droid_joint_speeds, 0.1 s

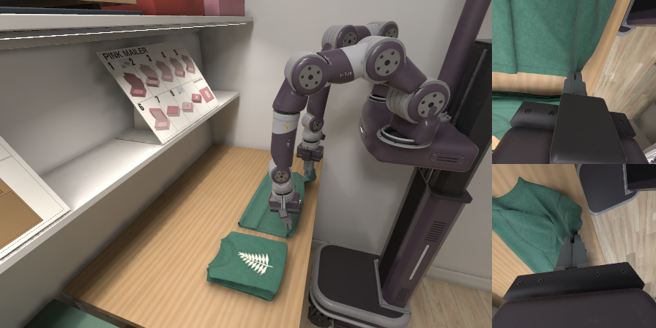R joints -41 41 37 94 4 9 -40, 312 31 860, -2 -1 -100, -97 23 2, 5. L joints 21 53 33 90 -1 13 -110, 342 300 813, -16 -6 -99, -99 0 16, 2. Torso joints 806. Base. Camera 264 895 1410, 30 -80 -52, -94 -33 -4

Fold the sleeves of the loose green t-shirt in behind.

[0.14, 0.11, -0.14, -0.20, 0.11, 0.32, -0.62, 0.93, -0.04, 0.12, -0.13, -0.17, -0.03, 0.32, 0.07, 1.00, 0.000, 0.000, 0.000, 0.00]
